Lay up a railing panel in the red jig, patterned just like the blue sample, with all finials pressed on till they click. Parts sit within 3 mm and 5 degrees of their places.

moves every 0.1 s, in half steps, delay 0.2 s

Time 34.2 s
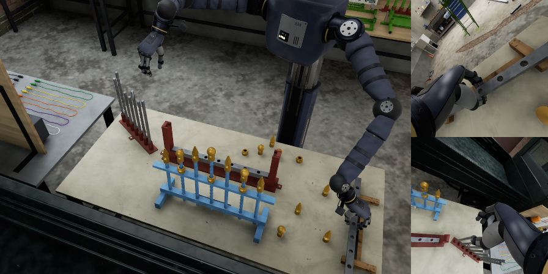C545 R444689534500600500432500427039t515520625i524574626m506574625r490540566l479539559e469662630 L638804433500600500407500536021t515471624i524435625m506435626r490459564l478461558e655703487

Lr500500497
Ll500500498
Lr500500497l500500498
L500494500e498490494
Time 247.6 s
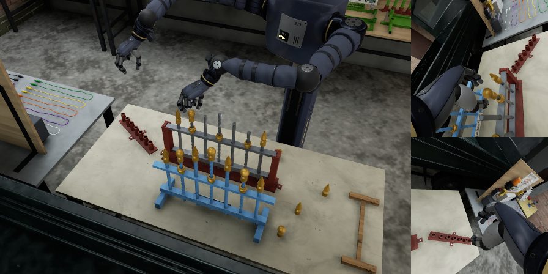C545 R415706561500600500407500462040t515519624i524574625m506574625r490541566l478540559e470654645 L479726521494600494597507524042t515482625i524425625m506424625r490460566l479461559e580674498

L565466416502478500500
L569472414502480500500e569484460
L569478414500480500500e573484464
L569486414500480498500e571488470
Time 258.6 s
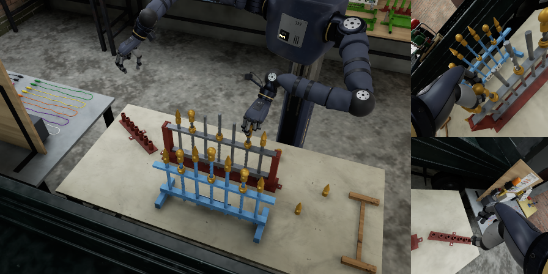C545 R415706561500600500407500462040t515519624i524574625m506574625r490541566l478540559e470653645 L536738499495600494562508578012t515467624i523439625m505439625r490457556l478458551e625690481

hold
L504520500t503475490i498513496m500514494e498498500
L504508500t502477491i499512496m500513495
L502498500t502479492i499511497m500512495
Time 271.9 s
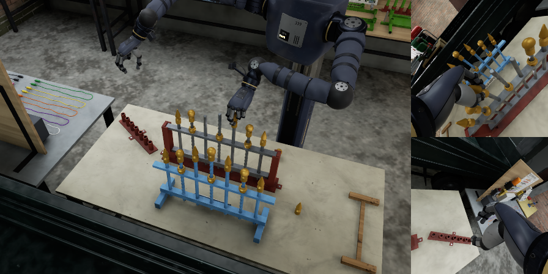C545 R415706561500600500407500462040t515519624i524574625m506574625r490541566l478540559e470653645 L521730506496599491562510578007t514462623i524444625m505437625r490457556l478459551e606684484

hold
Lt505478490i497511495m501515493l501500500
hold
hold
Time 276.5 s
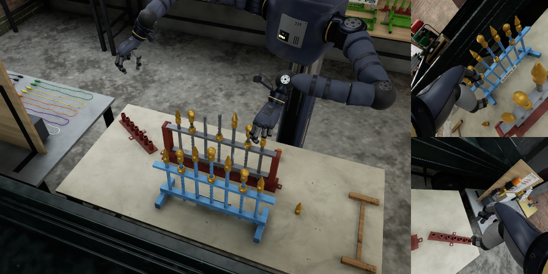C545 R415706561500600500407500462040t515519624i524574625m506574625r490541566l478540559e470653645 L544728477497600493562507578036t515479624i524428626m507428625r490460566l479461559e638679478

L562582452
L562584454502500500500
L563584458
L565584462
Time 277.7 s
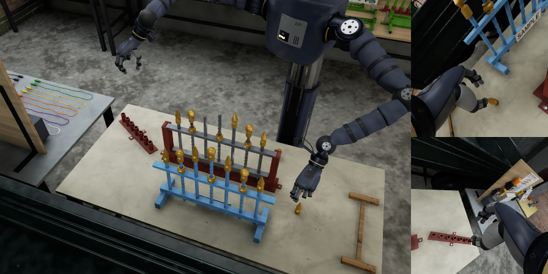C545 R415706561500600500407500462040t515519624i524574625m506574625r490541566l478540559e470654645 L585782452497600496562505578036t515479624i524428626m507428625r490460566l479461559e668691488

hold
hold
hold
L500524500
L500548500
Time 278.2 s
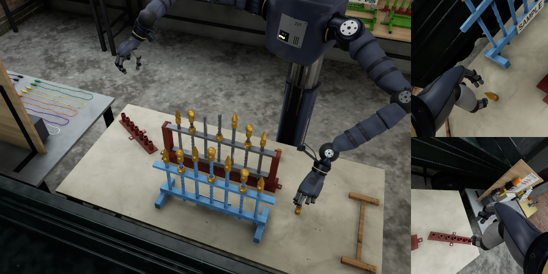C545 R415706561500600500407500462040t515519624i524574625m506574625r490541566l478540559e470654645 L587788451497600496562506578036t515479624i524428626m507428625r490460566l479461559e667694489

L500562502
L500560502
L500548502
L500534502
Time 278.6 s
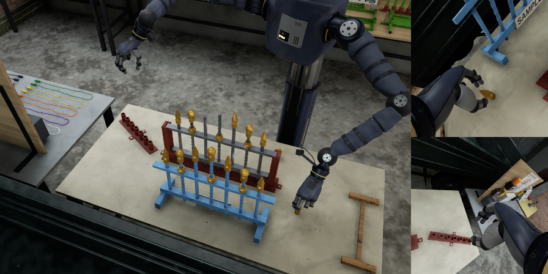C545 R415706561500600500407500462040t515519624i524574625m506574625r490541566l478540559e470654645 L588796451497600496562505578036t515479624i524428626m507428625r490460566l479461559e665699489

L500516502e490508500
hold
hold
Lt500496500i500505500m500505500
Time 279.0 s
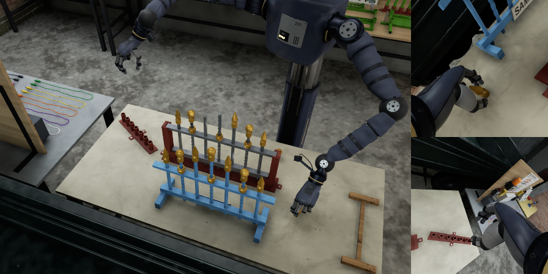C545 R415706561500600500407500462040t515519624i524574625m506574625r490541566l478540559e470653645 L587804452497600496562505578036t515479624i524428626m507428625r490460566l479461559e662704491

Lt500495500i500506500
Li500506500m500505500
Lt500496500i500506500m500506500
Lt500496500i500506500m500505500
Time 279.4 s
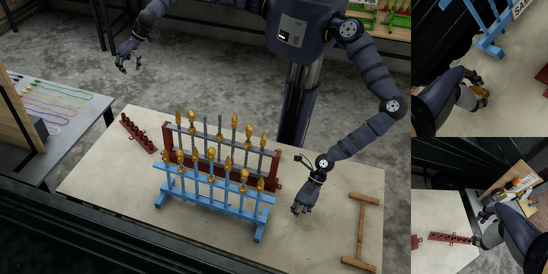C545 R415706561500600500407500462040t515519624i524574625m506574625r490541566l478540559e470653645 L587804451497600496562506578030t515476624i524432626m507431625r490460566l479461559e662704490

Li500506500m500506500
Lt500496500i500506500m500506500
Lt500496500i500506500m500506500
Lt500496500i500506500m500501500
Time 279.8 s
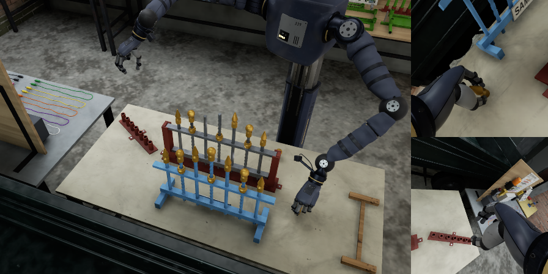C545 R415706561500600500407500462040t515519624i524574625m506574625r490541566l478540559e470653645 L588804451497600496562506578018t515472624i524439626m507437626r490460566l479461559e662703490

Lt500501500i499507499
L500502500t500498499i499502499m500503498
Lt500492498i499504498m499506498r500500498l500500499
Lr500500497l500500497
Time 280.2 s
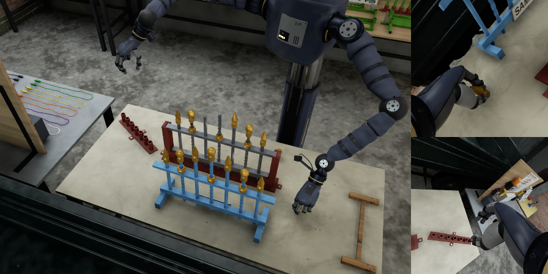C545 R415706561500600500407500462040t515519624i524574625m506574625r490541566l478540559e470653645 L587804451497600495562506578012t515469625i524445626m507440626r490460566l479461559e662703490

Li499503499
Lt501492498m500506498r500500497
Lt501490497i499503499m500507497r500500497l501499498
Lt501489497i499504499m500508497l501499498
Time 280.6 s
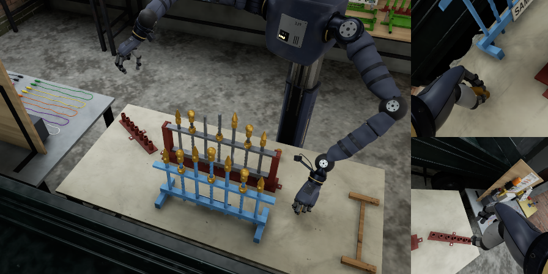C545 R415706561500600500407500462040t515519624i524574625m506574625r490541566l478540559e470653645 L587804452497600495562506578010t515469624i524447625m506442626r490460564l479460557e661703490

L502498500t501488497r500500497l500499498
L500476500t501487496i499505498m500509496r500500497l500500498
L494448502t501486496i499506498m499510496l500500498
L474426509m499510495r500499498l500499498
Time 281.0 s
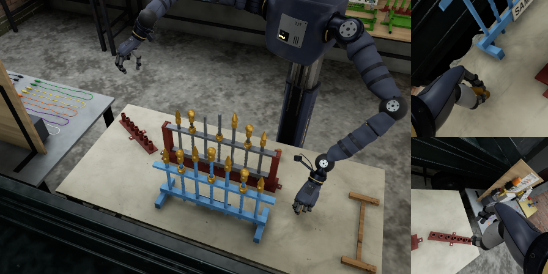C545 R415706561500600500407500462040t515519624i524574625m506574625r490541566l478540559e470653645 L588804451497600495562506578009t515468624i523447625m506442626r490460561l479460555e662703490

L455416518
L439414522
L433414524m500510495r499499499l500499499e481472483
L427416527t502488497i499504499e471476481
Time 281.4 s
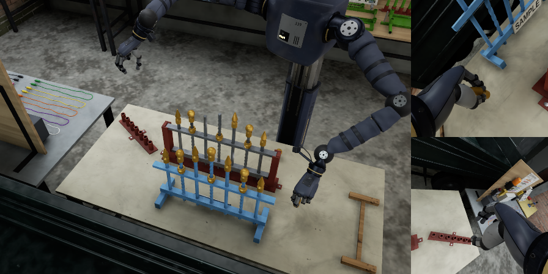C545 R415706561500600500407500462040t515519624i524574625m506574625r490541566l478540559e470653645 L583790453497600495562506578008t515468624i524448625m506442626r490459558l479459552e664697488

L427418527t501490498i499503499m500509496r499499499l500500499e467480481
L427420527r500499499
L425422529
L423424529t501490497r500499499
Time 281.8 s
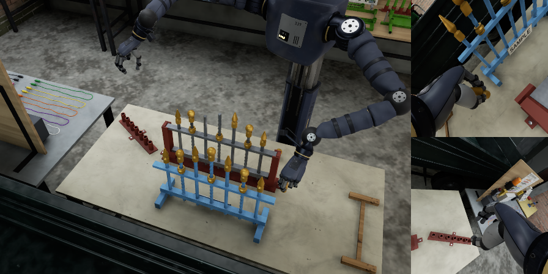C545 R415706561500600500407500462040t515519624i524574625m506574625r490541566l478540559e470653645 L568772459497600495562506578008t515468624i524448625m507442626r490458557l478458551e659692485

L421424529i499503499
L419426529
L417428529e425484487
L417430529e422478489
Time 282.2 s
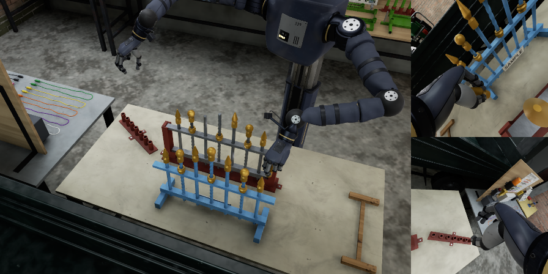C545 R415706561500600500407500462040t515519624i524574625m506574625r490541566l478540559e470653645 L551755465497600496562506578008t515468624i524447625m507442626r490457556l478458551e648690481

L417430529e418478493
L415434533e416480499
L415438539e410482505
L416442547e412478509
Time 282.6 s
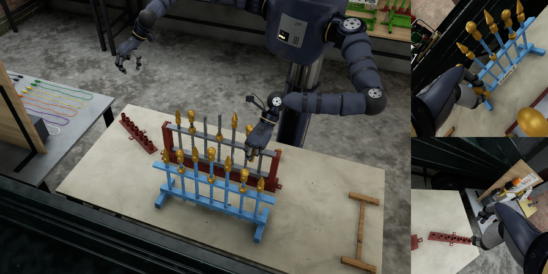C545 R415706561500600500407500462040t515519624i524574625m506574625r490541566l478540559e470654645 L534740472497600496562505578008t515468624i523447625m507442626r490457556l478458551e631686479

L418446553
L422452563
L426460575
L433470584e417486533
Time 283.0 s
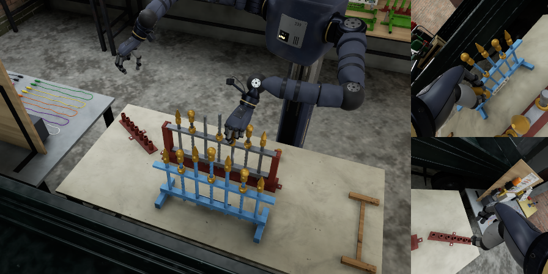C545 R415706561500600500407500462040t515519624i524574625m506574625r490541566l478540559e470654645 L516728481497600496562505578008t515468624i523447625m507442626r490457556l478458551e611682482

L439482590i499502499m499510495e417488539
L447492594e427496540
L453498594e429498544
L465508575
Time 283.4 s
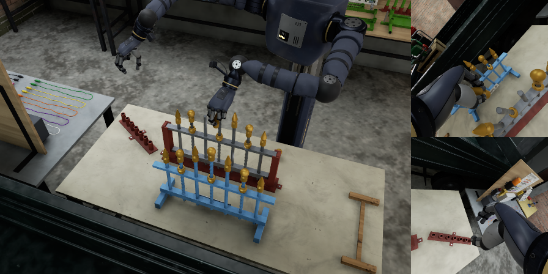C545 R415706561500600500407500462040t515519624i524574625m506574625r490541566l478540559e470653645 L499721501497600496562505578008t515468624i523447625m506442626r490457556l478458551e589679491

L476514549
L489510522
hold
L502500498
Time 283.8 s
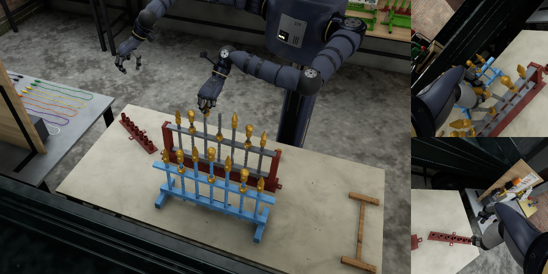C545 R415706561500600500407500462040t515519624i524574625m506574625r490541566l478540559e470654645 L493723515497600495562506578008t515468624i523447625m506442626r490457556l478458551e581680497

L502500500
L500500502498502500500
L498504502496502496500
L496510500494500494500
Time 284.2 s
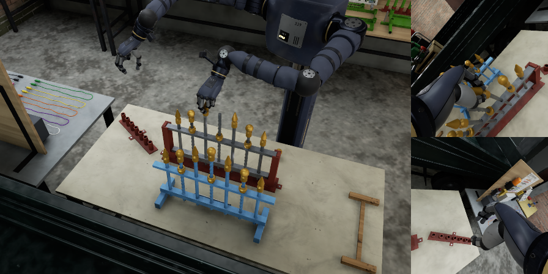C545 R415706561500600500407500462040t515519624i524574625m506574625r490541566l478540559e470654645 L493723516497600496562506578008t515468624i523447625m506442626r490457556l478458551e581680498

L496516500494500496500
L498520500
L502522500
L502518500
